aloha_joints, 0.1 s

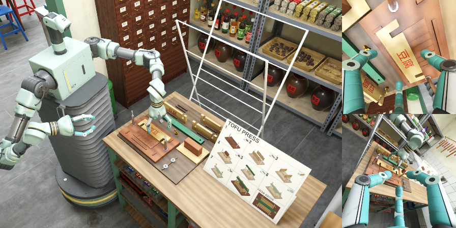R joints 2 53 24 140 -96 69 -137, 376 -214 269, 51 83 -22, 86 -47 20, 39, tips 0 -28 146, 24 14 147, -24 14 147. L joints 89 15 -88 75 -127 110 -81, 571 56 102, 0 -1 -100, -26 -97 1, 106, tips 0 61 146, 53 -30 147, -53 -30 147. Torso joints 349. Base. Camera 1169 -868 1243, -35 63 -69, 87 49 1
[1.550, 0.266, -1.544, 1.305, -2.212, 1.919, -1.412, 0.74, 0.000, 0.061, 0.146, 0.053, -0.030, 0.147, -0.053, -0.030, 0.147, 0.030, 0.924, 0.420, 2.452, -1.670, 1.201, -2.393, 0.28, 0.000, -0.028, 0.146, 0.024, 0.014, 0.147, -0.024, 0.014, 0.147, 0.349, 0.000, 0.000, 0.000]

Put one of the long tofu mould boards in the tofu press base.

[1.508, 0.265, -1.551, 1.299, -2.228, 1.880, -1.397, 0.65, 0.000, 0.057, 0.146, 0.048, -0.027, 0.147, -0.048, -0.027, 0.147, 0.030, 0.924, 0.419, 2.451, -1.671, 1.201, -2.392, 0.28, 0.000, -0.028, 0.146, 0.024, 0.014, 0.147, -0.024, 0.014, 0.147, 0.349, 0.000, 0.000, 0.000]
